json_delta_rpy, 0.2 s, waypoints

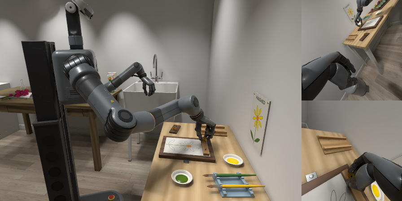R 633 -249 51, 0 1 -100, 100 8 0, 18, tips 17 30 123, 25 63 125, 6 66 125, -13 40 61. L 491 362 140, 0 -1 -100, -64 77 -1, 14, tips 16 -31 124, 25 -62 125, 6 -62 125, -14 -62 121. Base. Camera 176 -990 487, 23 93 -28, 97 -25 -2

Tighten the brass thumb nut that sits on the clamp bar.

{"right": {"position": {"x": -0.3, "y": -1.0, "z": -1.3}, "rotation": {"roll": -0.4, "pitch": 0.2, "yaw": -17.0}, "grip": 0.03, "thumb": {"thumb_x": 2.2, "thumb_y": 17.6, "thumb_z": -5.8}, "index": {"index_x": -1.0, "index_y": -11.1, "index_z": -3.3}, "middle": {"middle_x": 0.0, "middle_y": -11.9, "middle_z": -4.3}, "ring": {"ring_x": 0.0, "ring_y": 0.0, "ring_z": -2.5}}, "left": {"position": {"x": -0.1, "y": -0.2, "z": 0.0}, "grip": 0.15, "thumb": {"thumb_x": 0.1, "thumb_y": -0.1, "thumb_z": 0.0}, "index": {"index_x": -0.5, "index_y": 0.0, "index_z": 0.0}, "middle": {"middle_x": 0.0, "middle_y": 0.1, "middle_z": 0.0}, "ring": {"ring_x": -0.4, "ring_y": -0.6, "ring_z": -0.1}}}
